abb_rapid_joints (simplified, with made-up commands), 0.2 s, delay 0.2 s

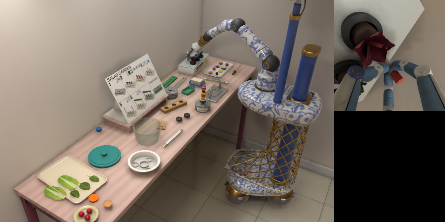R joints 16 53 -6 73 46 26 -61, 755 -181 970, 61 4 -79, 79 8 61, 9, tips 0 -9 143, 13 6 145, -13 5 145. Torso joints 590. Base. Camera -441 2019 2074, 45 -70 -55, -84 -54 0
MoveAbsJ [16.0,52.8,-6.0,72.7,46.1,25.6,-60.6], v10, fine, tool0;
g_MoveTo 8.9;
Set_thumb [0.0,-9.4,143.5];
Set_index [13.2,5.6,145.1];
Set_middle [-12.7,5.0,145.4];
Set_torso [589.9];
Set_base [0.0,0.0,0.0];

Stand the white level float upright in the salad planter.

MoveAbsJ [8.9,60.4,-19.6,57.7,39.2,43.1,-45.0], v300, fine, tool0;
g_MoveTo 0.0;
Set_thumb [0.0,-8.0,142.5];
Set_index [3.3,4.2,140.5];
Set_middle [-2.8,3.0,141.1];
Set_base [0.0,0.1,0.0];
